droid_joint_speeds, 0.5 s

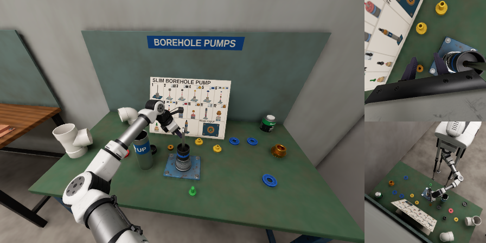R joints -62 77 73 92 89 80 27, 826 77 153, 29 -41 -86, -82 -57 0, 42. Torso joints 688. Base. Head 5 36. Camera 257 8 648, 80 7 -59, 9 -100 0

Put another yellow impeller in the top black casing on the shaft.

[0.57, -0.02, 0.07, -0.61, -0.04, -0.09, 0.46, 0.61, 0.000, 0.000, 0.000, 0.000, 0.00, 0.00]
